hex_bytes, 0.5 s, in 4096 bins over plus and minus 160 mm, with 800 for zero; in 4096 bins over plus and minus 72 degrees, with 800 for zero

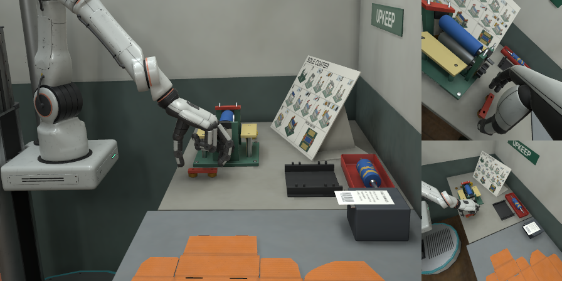R -51 482 1447, 0 100 0, 100 0 2, 94, tips 21 9 177, 34 124 178, 9 124 178, -14 57 94, -31 55 84. Base. Camera 532, -1 28 96, 100 5 0

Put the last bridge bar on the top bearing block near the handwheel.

80B8097F98008008004E4800800800800800800800800800800800800800800800800800800
